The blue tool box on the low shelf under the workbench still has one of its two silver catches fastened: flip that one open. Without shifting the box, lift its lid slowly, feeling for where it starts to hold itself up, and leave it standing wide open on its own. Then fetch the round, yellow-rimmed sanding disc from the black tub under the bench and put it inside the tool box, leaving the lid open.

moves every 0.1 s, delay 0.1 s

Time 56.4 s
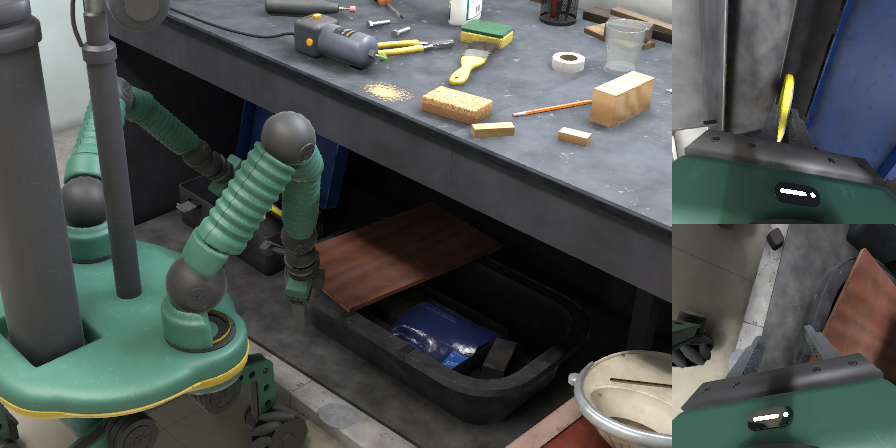C530 R489817698503592539523462589069e485684636 L453826838550573546554432549016e380721767

hold
L501497499
hold
L502500501499500500500
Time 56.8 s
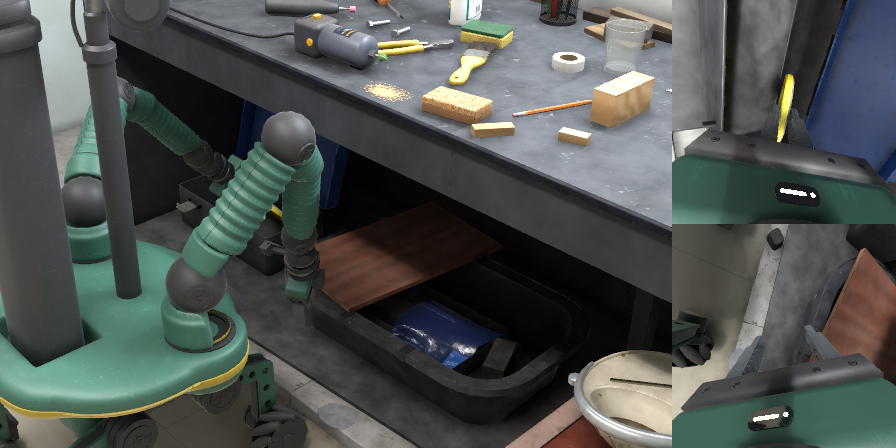C530 R489817698502592539523462589069e485684636 L454826839550573546554432549016e381721767

L503503503499500501500
L505507506498500503500
L508511508496500504500
L509514509495500505500
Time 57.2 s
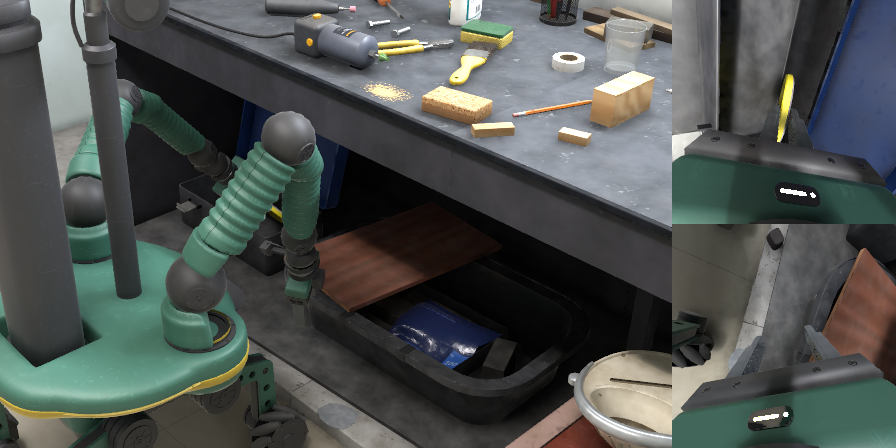C530 R489817698503592539523462589069e485684636 L455829841548576543557435551016e384723768

L509515509496500505500
L509513508498500504500
L507510506499500502500
L504507504
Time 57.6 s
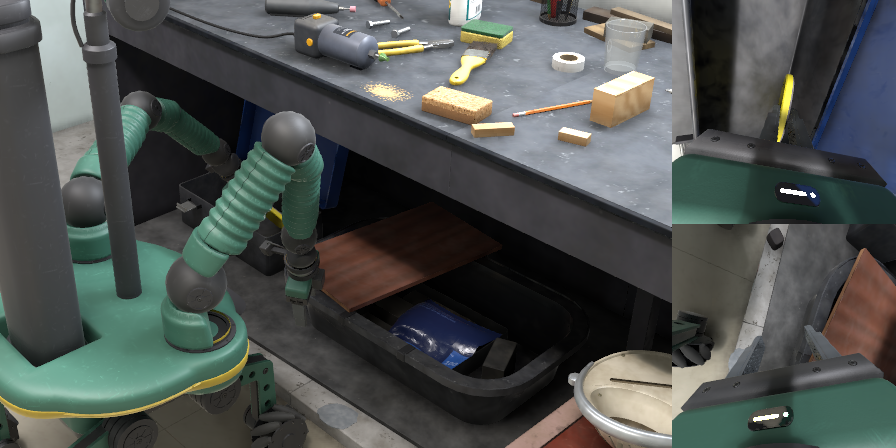C530 R489817698503592539523462589069e484684636 L459836844543582539561442555016e394730768

L502504502500500500510
L500501500500500501500
L499501498499500501513
L498500498499499501500
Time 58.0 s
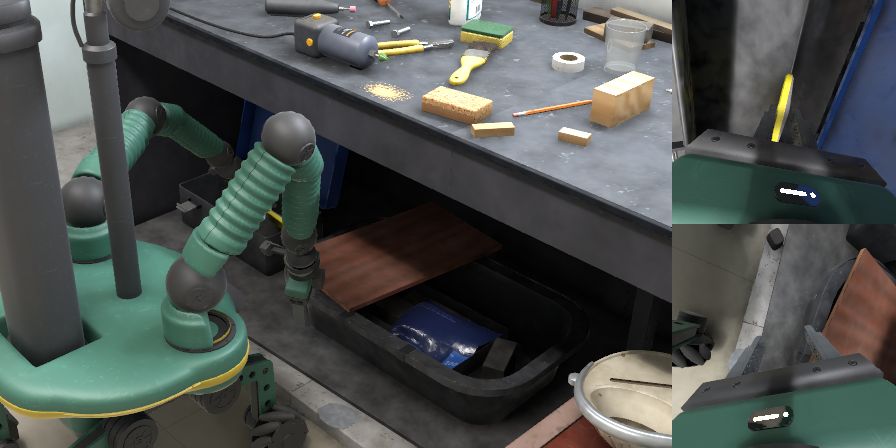C530 R489817698502592539523462589069e485684636 L460839845542583538561444555034e397734768

L497500497499499502511
L497500497498500503500
L496502496497500503508
L495504496497500503500
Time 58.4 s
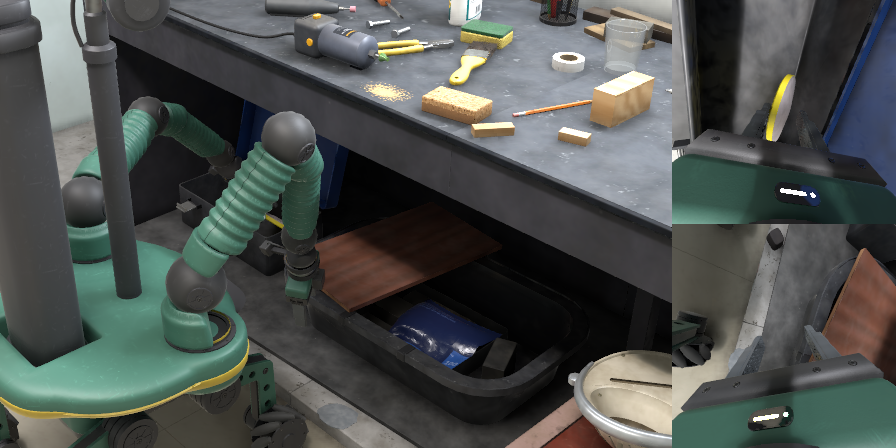C530 R489817698502592539523462589069e485684636 L459840844539585536563447557052e398733768

L495505496497500504505
L495507495496500504500
L496507495496500504500
L494507495496500504500
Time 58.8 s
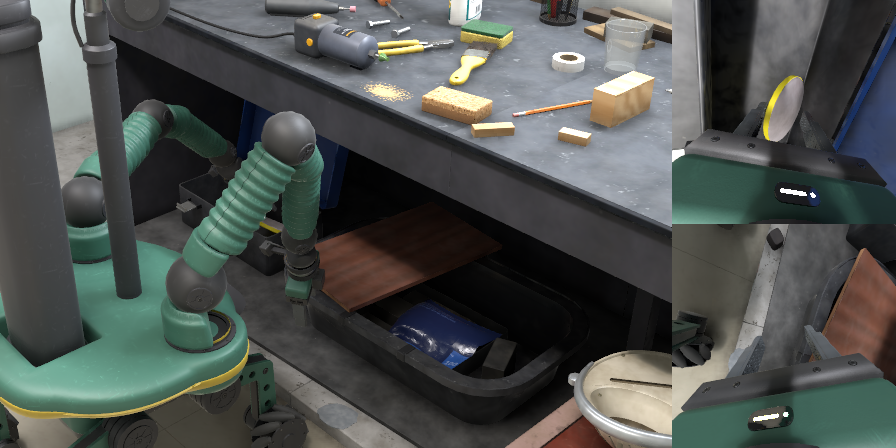C530 R489817698502592539523462589069e485684636 L456844842534589530566455560059e401736767

L495506495497500504500
L495503494498500504500
L495498495498500502497
L496489496500500500500
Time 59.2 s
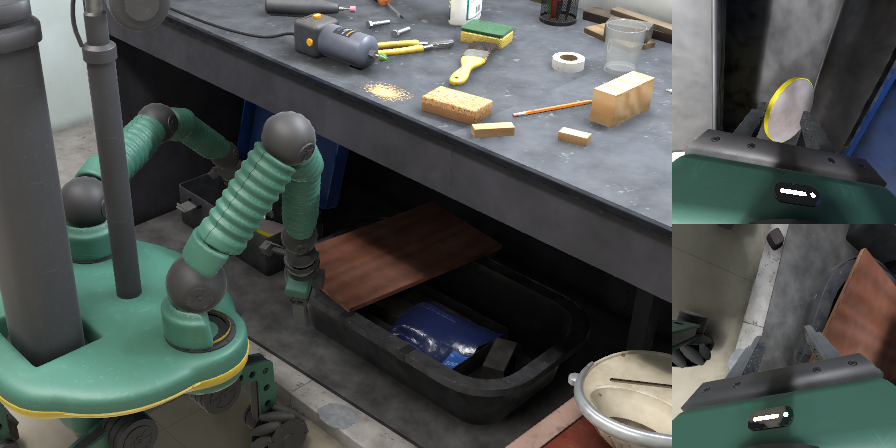C530 R489817698502592539523462589069e485684636 L455846840530592527568460562058e403737767

L497482497502500498492
L497473498505500495500
L497467498507500492493
L496460496509500489500
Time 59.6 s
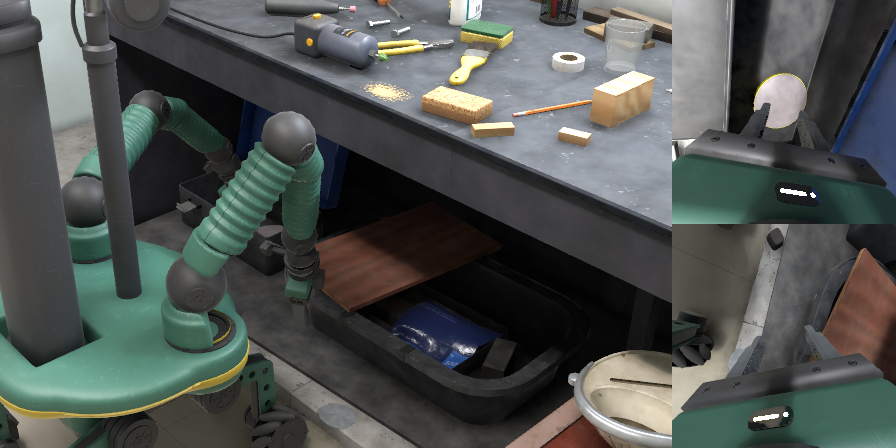C530 R489817698502592539523462589069e485684636 L453838839534589531566454560041e400729766

L492457492511500488503
L486456487511500488500
L480458481509501489511
L475462476507501491500
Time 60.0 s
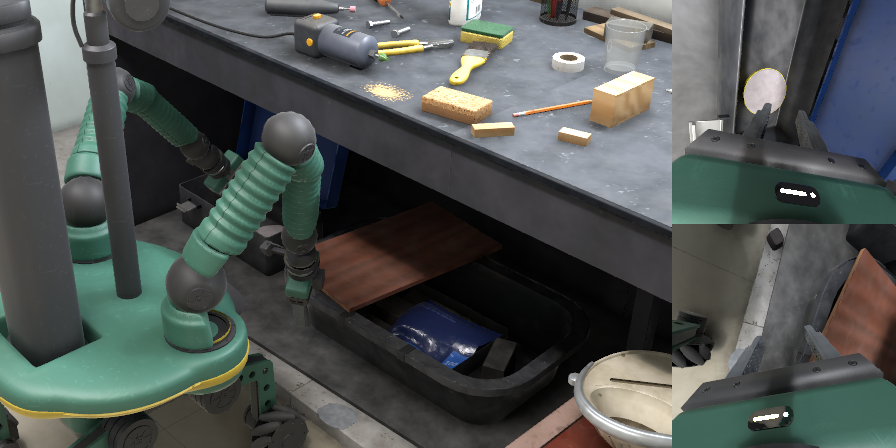C530 R489817698502592539523462589069e485684636 L448821834548576544556435551050e382714764

L472467474506501493511
L473475474504501495500
L476481477502500497504
L482487483
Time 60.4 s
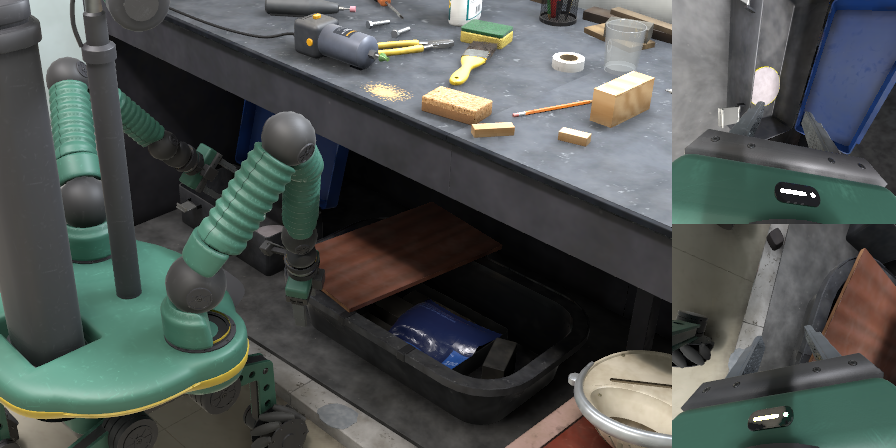C530 R489817698502592539523462589069e485684636 L437808824554568550550427545070e359706757

L489492489500501499500
L495496495500501499500
hold
hold
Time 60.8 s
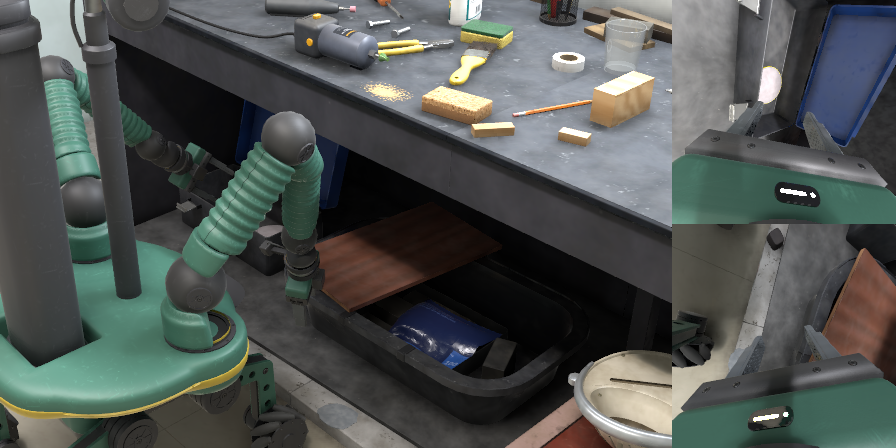C530 R489817698502592539523462589069e485684636 L432806820555567550550426545070e352703753

hold
hold
hold
hold
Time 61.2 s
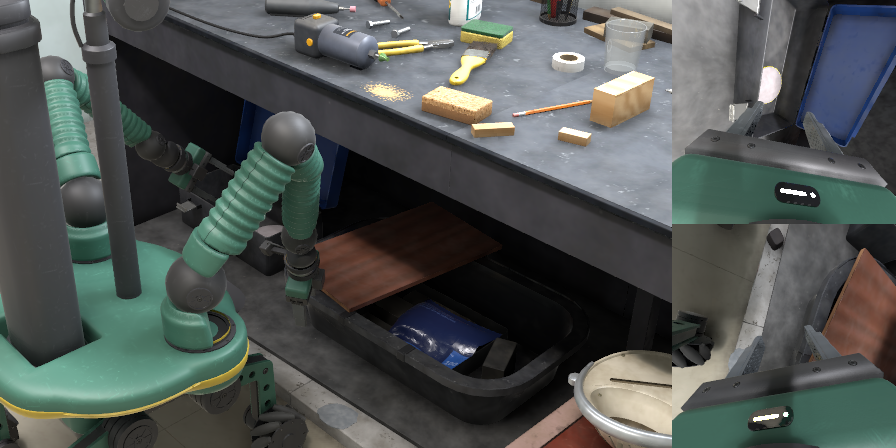C530 R489817698502592539523462589069e485684636 L432806820555567550550426545070e352703753

hold
hold
hold
hold
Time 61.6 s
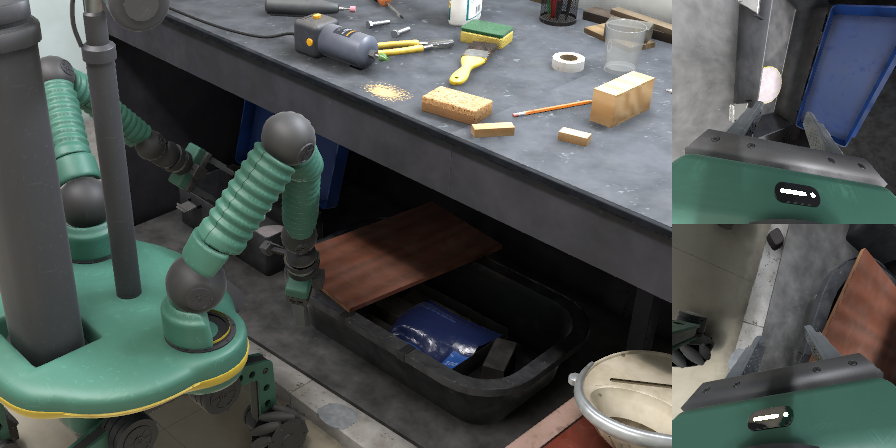C530 R489817698502592539523462589069e485684636 L432806820555567550550426545070e352703753

done
